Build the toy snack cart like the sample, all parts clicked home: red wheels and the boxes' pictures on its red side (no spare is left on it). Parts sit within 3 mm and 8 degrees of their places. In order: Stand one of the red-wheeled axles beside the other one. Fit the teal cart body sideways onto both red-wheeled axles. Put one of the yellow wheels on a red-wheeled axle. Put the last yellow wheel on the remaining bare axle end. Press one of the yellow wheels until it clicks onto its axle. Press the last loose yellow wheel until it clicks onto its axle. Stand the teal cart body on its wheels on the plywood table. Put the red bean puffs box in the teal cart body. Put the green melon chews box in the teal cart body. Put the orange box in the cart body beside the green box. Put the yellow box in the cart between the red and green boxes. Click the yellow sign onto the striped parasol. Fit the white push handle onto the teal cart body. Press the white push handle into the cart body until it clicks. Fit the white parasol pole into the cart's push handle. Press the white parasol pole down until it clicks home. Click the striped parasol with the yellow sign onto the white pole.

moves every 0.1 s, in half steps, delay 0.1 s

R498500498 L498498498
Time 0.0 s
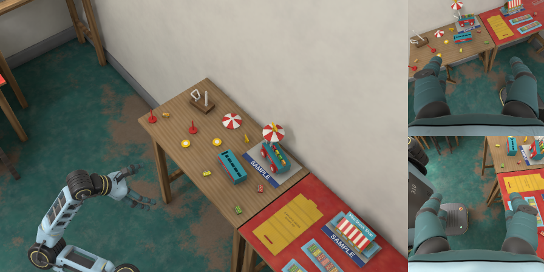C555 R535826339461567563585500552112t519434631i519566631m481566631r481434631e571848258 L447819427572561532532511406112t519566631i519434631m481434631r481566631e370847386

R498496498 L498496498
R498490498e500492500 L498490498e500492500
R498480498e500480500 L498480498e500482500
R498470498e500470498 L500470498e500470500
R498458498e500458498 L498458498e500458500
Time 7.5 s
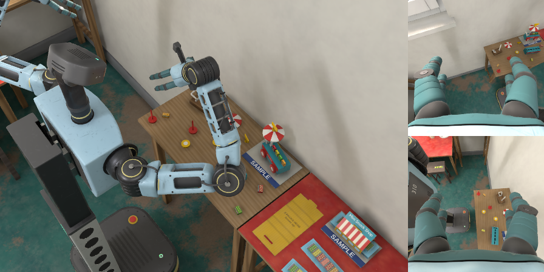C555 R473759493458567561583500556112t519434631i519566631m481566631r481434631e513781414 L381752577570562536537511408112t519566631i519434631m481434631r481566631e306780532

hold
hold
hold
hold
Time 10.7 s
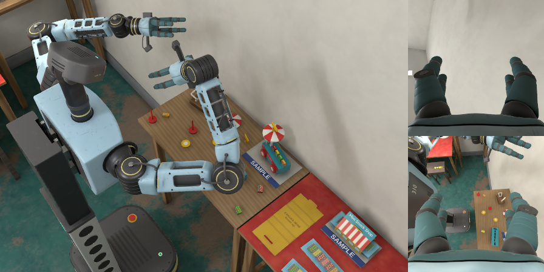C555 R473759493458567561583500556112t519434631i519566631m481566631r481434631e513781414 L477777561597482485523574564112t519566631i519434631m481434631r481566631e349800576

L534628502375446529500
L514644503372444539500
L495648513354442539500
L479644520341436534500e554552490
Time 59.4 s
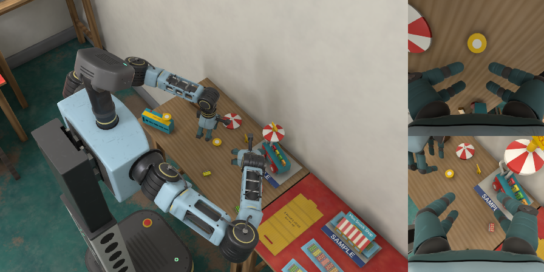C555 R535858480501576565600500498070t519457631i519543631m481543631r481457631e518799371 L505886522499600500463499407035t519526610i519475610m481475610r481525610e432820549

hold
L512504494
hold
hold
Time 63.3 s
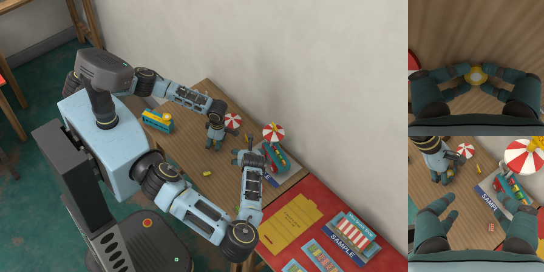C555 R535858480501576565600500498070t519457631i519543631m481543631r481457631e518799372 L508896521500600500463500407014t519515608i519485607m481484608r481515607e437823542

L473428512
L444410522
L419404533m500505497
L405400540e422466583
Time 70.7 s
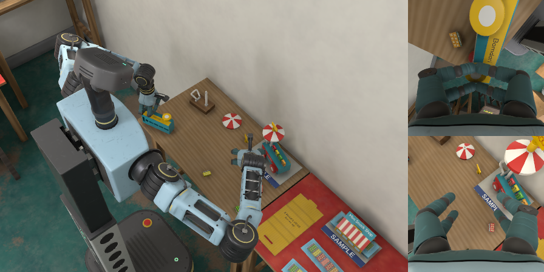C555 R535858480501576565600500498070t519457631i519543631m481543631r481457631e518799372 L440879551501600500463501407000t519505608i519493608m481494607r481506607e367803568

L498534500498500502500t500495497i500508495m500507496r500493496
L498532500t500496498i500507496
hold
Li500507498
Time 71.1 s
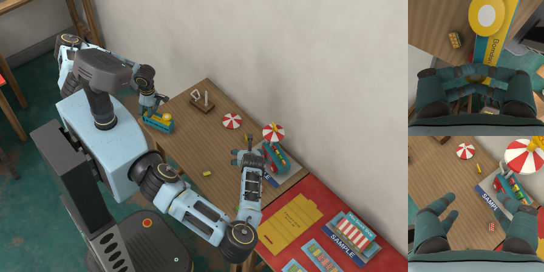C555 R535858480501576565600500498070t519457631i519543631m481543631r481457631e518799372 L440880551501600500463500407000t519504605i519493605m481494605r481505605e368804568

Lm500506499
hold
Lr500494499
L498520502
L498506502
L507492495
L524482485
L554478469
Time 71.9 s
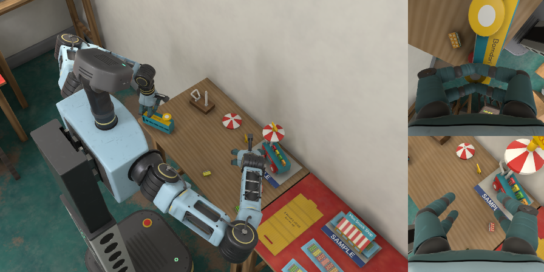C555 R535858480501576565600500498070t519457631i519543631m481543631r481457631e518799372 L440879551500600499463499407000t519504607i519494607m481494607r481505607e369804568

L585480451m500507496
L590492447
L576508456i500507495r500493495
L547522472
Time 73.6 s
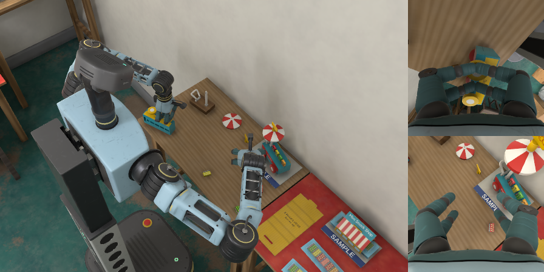C555 R536858480501576565600500498070t519457631i519543631m481543631r481457631e518799372 L457875542500600499463499407000t519505608i519494608m481494609r481505607e386811570

L495458497i500507495m500507495r500495497
Lr500494496
Lm500508494
hold
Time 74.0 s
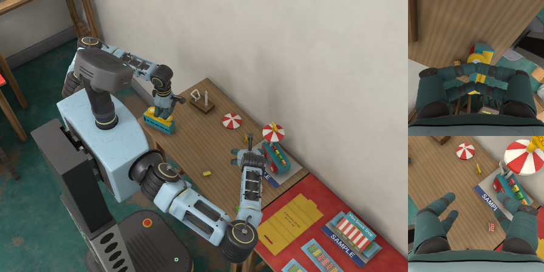C555 R535857480501576565600500498070t519457631i519543631m481543631r481457631e518799371 L457870541500600499463499407000t519505608i519494608m481494609r481505607e386810570

hold
Lt500497498i500506497m500506496r500496498e503486505
Lt500500499i500501499m500501498r500501500e506470510
Le511454513
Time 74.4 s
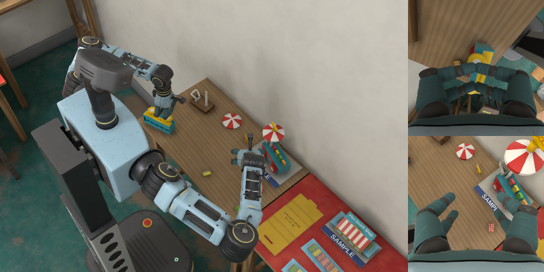C555 R535858480501576565600500498070t519457631i519543631m481543631r481457631e518799372 L457870541500600499463499407000t519505609i519493609m481493609r481505607e386808571

Lt500500499i500501499m500501498e515446514
Le518444512
Li500501499e516440512
Le517448508
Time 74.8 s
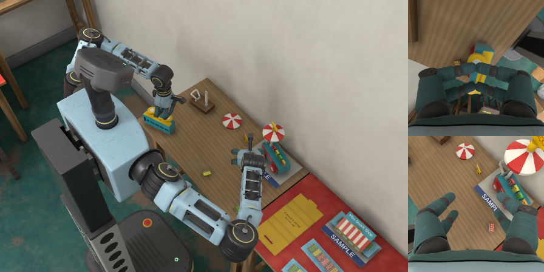C555 R535858480501576565600500498070t519457631i519543631m481543631r481457631e518799372 L457870541500600499463499407000t519506608i519493609m481493609r481506608e389799573

hold
hold
hold
hold
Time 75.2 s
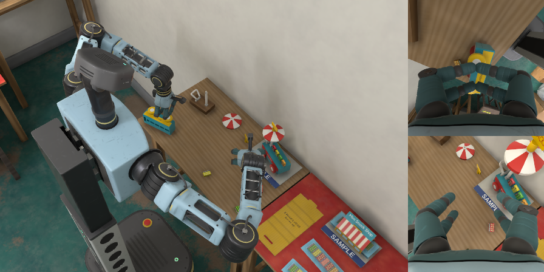C555 R535858480501576565600500498070t519457631i519543631m481543631r481457631e518799372 L457870541500600499463499407000t519506608i519493609m481493609r481506608e390795574

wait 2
Re496516499 Lr500499500
Re493526496
Re490534498
Re490536500 Lm500502499
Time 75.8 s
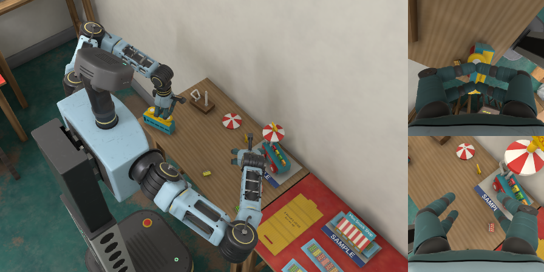C555 R535858480501576565600500498070t519457631i519543631m481543631r481457631e517802371 L457870541500600499463499407000t519506608i519493609m481493609r481506608e390795574

Re488540499
Re485546501
Re482552500
Re479556503
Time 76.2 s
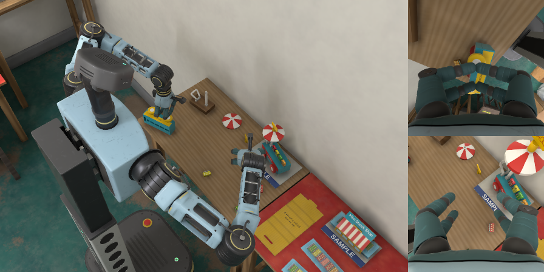C555 R535858480501576565600500498070t519457631i519543631m481543631r481457631e515808371 L457870541500600499463499407000t519506608i519493609m481493609r481506608e390795574

hold
hold
hold
hold
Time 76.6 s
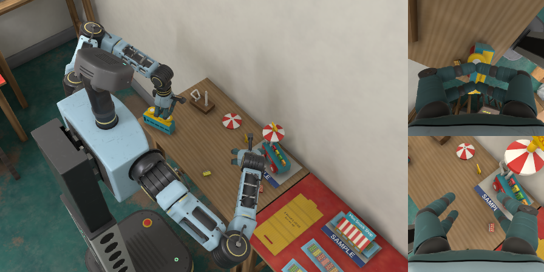C555 R535858480501576565600500498070t519457631i519543631m481543631r481457631e513813371 L457870541500600499463499407000t519506608i519493609m481493609r481506608e390795574

Lr500498500
hold
Lt500499500
Lt500502504i500497506m500497506r500504506
Lt500519519i500480519m500480519r500521519
Lt500543524i500456524m500457523r500544524
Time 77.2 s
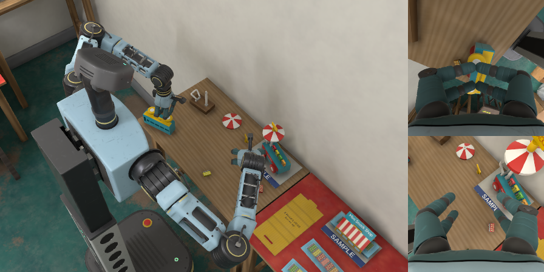C555 R535858480501576565600500498070t519457631i519543631m481543631r481457631e513813371 L457870541500600499463499407005t519510615i519489615m481489615r481510615e390795574

Lt500554517i500446517m500446516r500555517
hold
Lt500520499i500476499
Lt500509498i500489498m500489498r500511498
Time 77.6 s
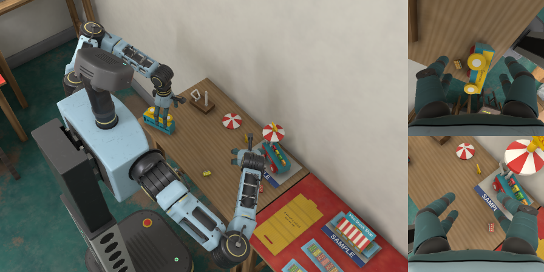C555 R535858480501576565600500498070t519457631i519543631m481543631r481457631e513813371 L457870541500600499463499407108t519562632i519438633m481439632r481561632e390795574

Lt500504499
L496498501500500498500t500498499i500503499m500504499r500497499
L482500508495502487500t500489500i500512500m500512500r500489500
L462502514488506473500t500488500
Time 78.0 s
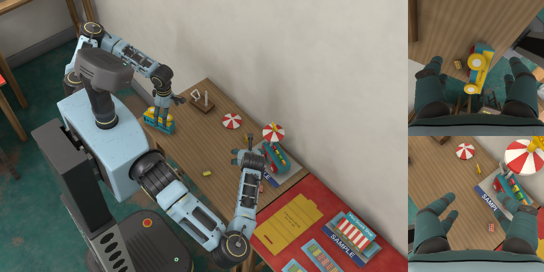C555 R535858480501576565600500498070t519457631i519543631m481543631r481457631e513813371 L457870542502600499463499407107t519561631i519439632m481439631r481561632e388795573

L446504521484508462500t500489500i500510500m500512500r500489500
L437504523481508457500t500489499i500510499m500511499r500490499
L435504522480508454500t500491499i500510499m500509499r500490499
L437504523480508454500t500496500i500503499m500505500r500497499
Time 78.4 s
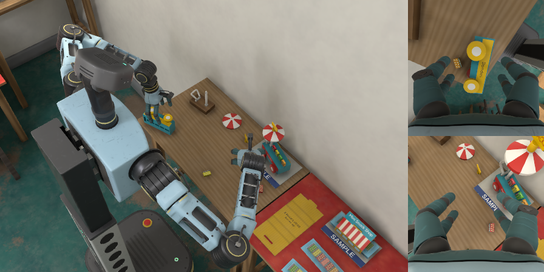C555 R535858480501576565600500498070t519457631i519543631m481543631r481457631e513813371 L447871545526596486458498409077t519546631i519453631m481454631r481547631e365794568

L439504523480510454500t500497500i500504500m500503500r500496500
L439506525480510454500t500496500i500504500m500506500r500496500
L439506525480508454500t500499500i500503500m500501500r500497500
Re500502500 L441504526481508457500e429488435
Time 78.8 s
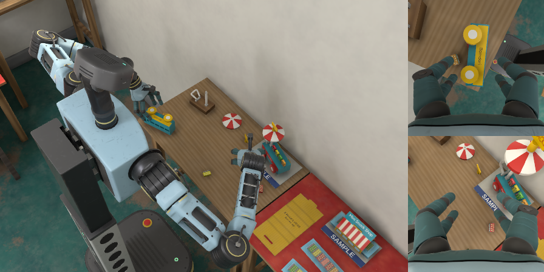C555 R535858480501576565600500498070t519457631i519543631m481543631r481457631e513813371 L438872549547584473453498412071t519543631i519456631m481457631r481544631e346790557

L456504521489504467500t500501500
L475502513494504480500
L491500504498502491500
hold
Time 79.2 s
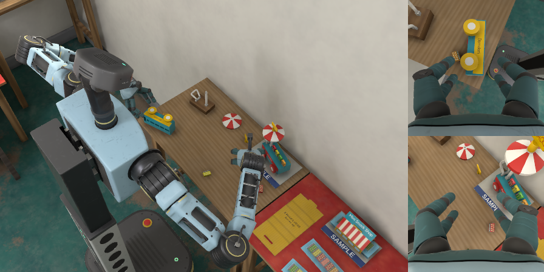C555 R535858480501576565600500498070t519457631i519543631m481543631r481457631e513813371 L434872551556577469451500413072t519544631i519456631m481456631r481544631e340790551

hold
hold
hold
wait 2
L512518492500504500500
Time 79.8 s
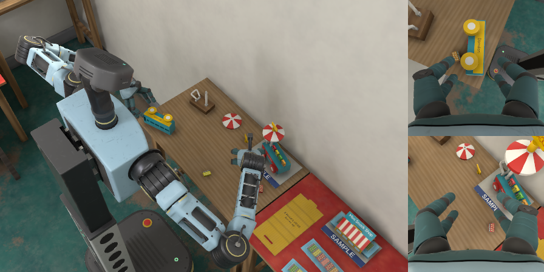C555 R535858480501576565600500498070t519457631i519543631m481543631r481457631e513813371 L434872551556576468451500413072t519544631i519456631m481456631r481544631e340790551

L525538487500508500500
L530552484500508500500
L528554484
L522552484
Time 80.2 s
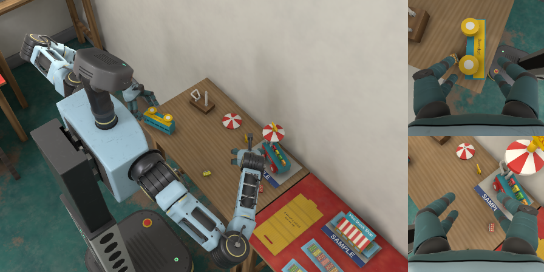C555 R535858480501576565600500498070t519457631i519543631m481543631r481457631e513813371 L437878549555576466448500415072t519544631i519456631m481456631r481544631e347792558

L518550486
L512534491
L505520495
hold
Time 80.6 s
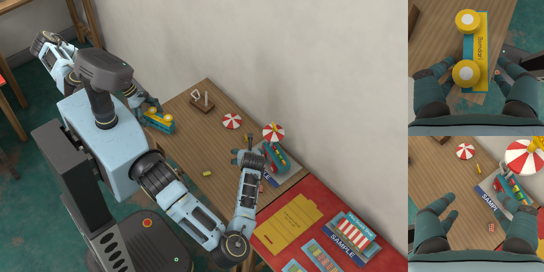C555 R535858480501576565600500498070t519457631i519543631m481543631r481457631e513813371 L440885547555576466447500415072t519544631i519456631m481456631r481544631e352794562

hold
hold
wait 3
R492498510506488491500t500487500i500513500m500513500r500487500 Lt500488500i500512500m500512500r500488500
R483496521512476482500t500485500i500515500m500515500r500485500
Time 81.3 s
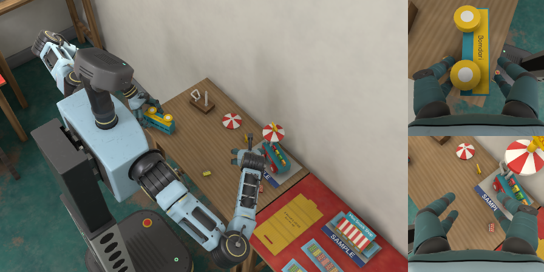C555 R535858481501576565600499499074t519455632i519545632m481545632r481455632e513813371 L441886547555576466448500415068t519542631i519458631m481457631r481542631e352794562

R475496531518468475500 Lt500488500i500512500m500512500r500488500
R474496533521464472500 Lt500488500i500512500m500512500r500488500
R474494535521464472500 Lt500495500i500505500m500505500r500495500
R474494535521464470500 Lt500492498i500513497m500513497r500487497
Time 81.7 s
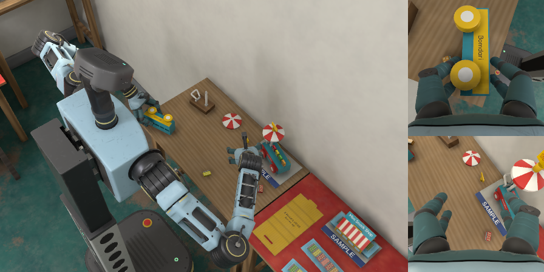C555 R532857485499570571598486515099t519442631i519557632m481557632r481443632e513816372 L441886547555576466448500415042t519528631i519470631m481470631r481530631e352794562

R474494535521464470500 Lt500496500i500505500m500504500r500496500
R472496535522466468500 Lt500501500i500500501m500499500r500499500
R472496535522466468500 Lt500489497i500518495m500517495r500483495
R472496535522468468500 Lt500477491i500535484m500535485r500465485
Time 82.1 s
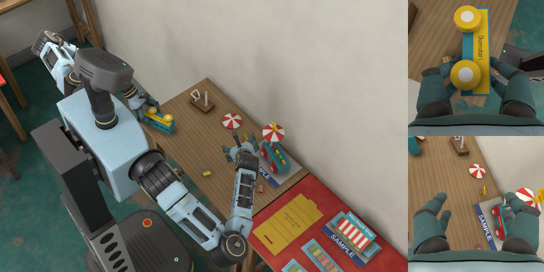C555 R528856492496562578589467531099t519442631i519558632m481558632r481442632e512820374 L441886547555576466448500415038t519527631i519473632m481472631r481527631e352794562

R473494537522468468500 Lt500469486i500545474m500545475r500456475
R473494537524470466500
R474494535524470465500
R474494535524472465500
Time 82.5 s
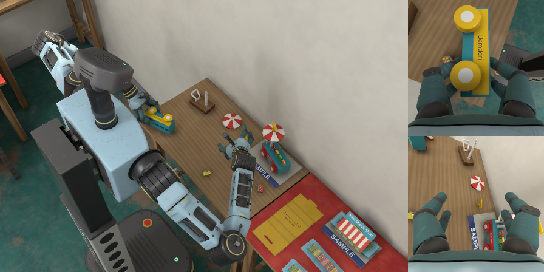C555 R523855498492553584575447540099t519442631i519558632m481558632r481442632e511824377 L441886547555576466448500415033t519524630i519475631m481475630r481524630e352794562

R472496535524474465500
R472496535524476465500 L500494498
R472496535525476463500 L513474497498502502500
R474494535525478463500 L530450494495502503500
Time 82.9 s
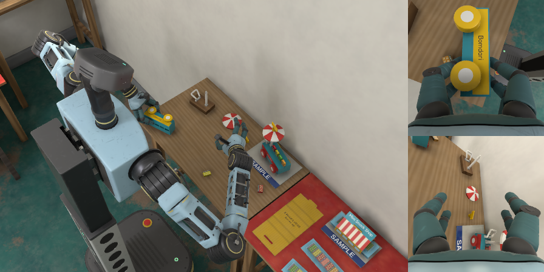C555 R518854505488542590553426541099t519442631i519558632m481558632r481442632e510828380 L441885547555576466447500415033t519524630i519475631m481475630r481524630e352794562

R474494535525478461500 L564438490490500506500
R474496535527478461500 L595438487486500509500
R474496535527480461500 L620442484483498511500
R476496534524480465500 L629444482481498510500
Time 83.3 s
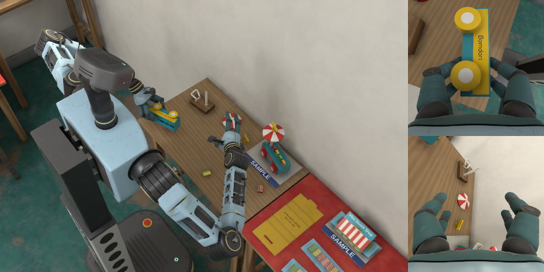C555 R514853511485532594531411535099t519442631i519558632m481558632r481442631e509832384 L454875546551577461447491415033t519524630i519475631m481475630r481524630e360794566

R482496525518486473500 L632442481481498510500e619496545
L632442481479500510500
L632442481481500510500
L632444481481500510500
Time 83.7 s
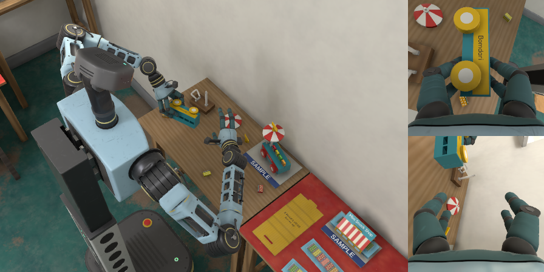C555 R512853515483526595518406529099t519442631i519558632m481558632r481442631e508835387 L475867543546575452449479417033t519524630i519475631m481475630r481524630e380794573

L632444481481498512500
L625446481481498510500
L589460485486498507500
L549476491
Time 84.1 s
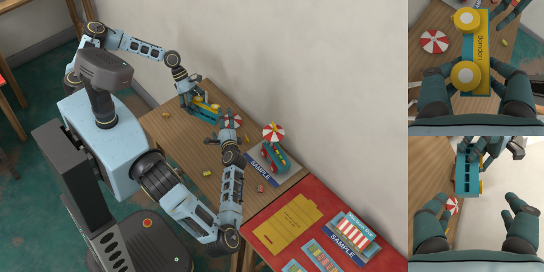C555 R512853515483526595518406529099t519442631i519558632m481558632r481442631e508835387 L493859540541573446451468419033t519524630i519475631m481475630r481524630e399794573

hold
hold
hold
hold
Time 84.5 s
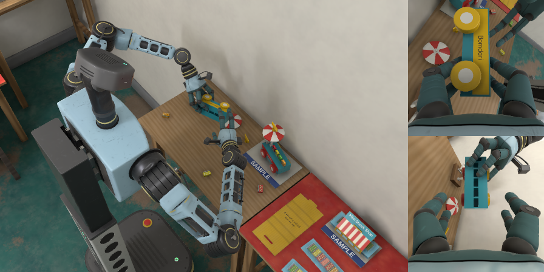C555 R512853514483526595518406529099t519442631i519558632m481558632r481442631e508835387 L497857539541572444451466420033t519524630i519475631m481475630r481524630e402794573

hold
hold
Le492526498
Le491544496
Le487558493
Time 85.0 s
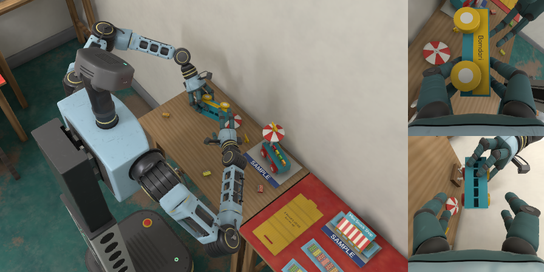C555 R512853514483526595518406529099t519442631i519558632m481558632r481442631e508835387 L497857539541572444451466420033t519524630i519475631m481475630r481524630e401797573

Le488558491
Le491562488
hold
Le498532491
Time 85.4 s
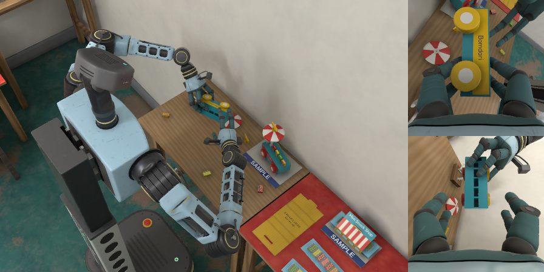C555 R512853514483526595518406529099t519442631i519558632m481558632r481442631e508835387 L497857539541572444451466420033t519524630i519475631m481475630r481524630e399806571

Lt500472488
hold
hold
hold
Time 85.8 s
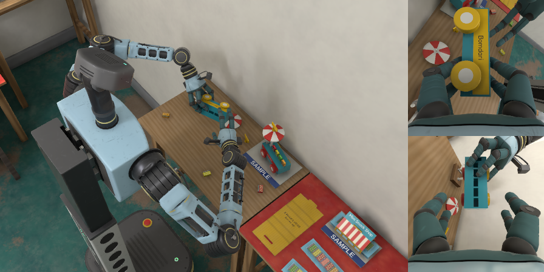C555 R512853514483526595518406529099t519442631i519558632m481558632r481442631e508835387 L497857539541572444451466420033t519524630i519475631m481475630r481524630e398808570

hold
hold
hold
R498504520
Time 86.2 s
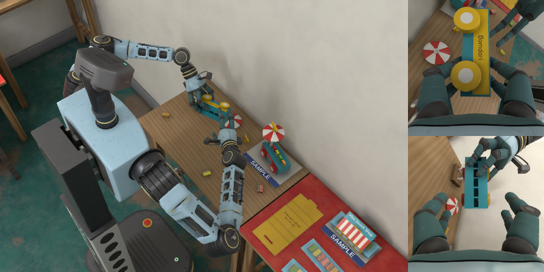C555 R512853514483526595518406529099t519442631i519558632m481558632r481442631e508835387 L497857539541572444451466420033t519524630i519475631m481475630r481524630e398808570

R497510542498500500500
R495514556
R495516558
R496516554
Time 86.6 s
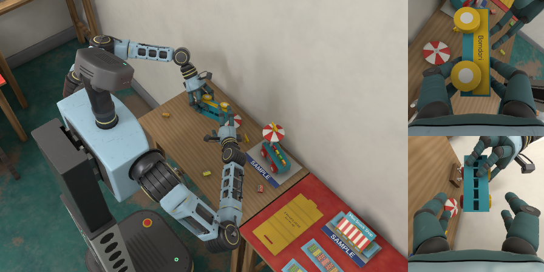C555 R512855521483527595518406530099t519442631i519558632m481558632r481442631e508838394 L497857539541572444451466420033t519524630i519475631m481475630r481524630e398808570

R495512548
R497508532
hold
R499500506
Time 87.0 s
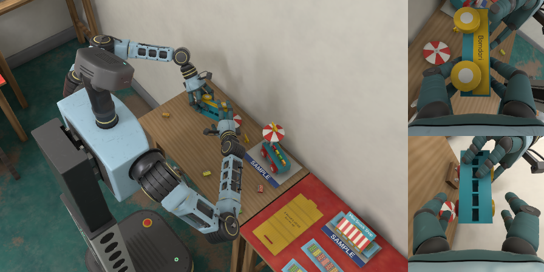C555 R512857528482527595518406530099t519442631i519558632m481558632r481442631e508840401 L497857539541572444451466420033t519524630i519475631m481475630r481524630e398808570

hold
hold
hold
Rt500511500i500489500m500489500r500511500
hold
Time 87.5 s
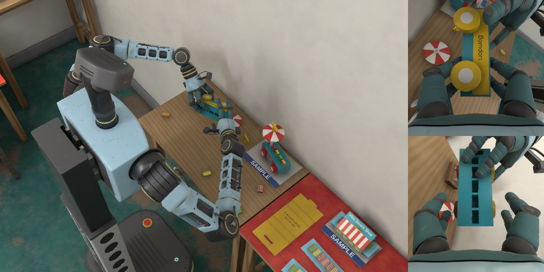C555 R512857529483527595518406530096t519444632i519556632m481556632r481443632e508840401 L497857539541572444451466420033t519524630i519475631m481475630r481524630e398808571

Rt500511499i500489499m500489499r500511499
Rt500510499i500490499m500490499r500510499
Rt500511500i500489500m500489500r500511500
Rt500512500i500488500m500488500r500512500
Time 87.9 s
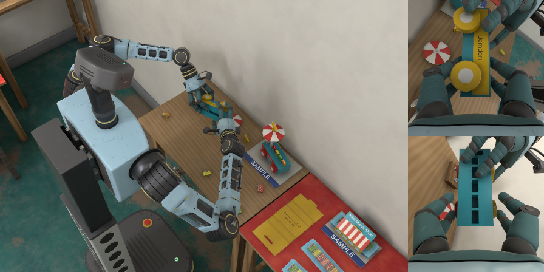C555 R512857529483527595518406530068t519459631i519543631m481544631r481455631e508840401 L497857539541572444451466420033t519524630i519475631m481475630r481524630e398808570

Rt500503500i500497500m500498500r500502500
Rt500505499i500490499m500486499r500514499
Rt500515497i500474495m500468495r500532495
Rt500528492i500458485m500451485r500549485
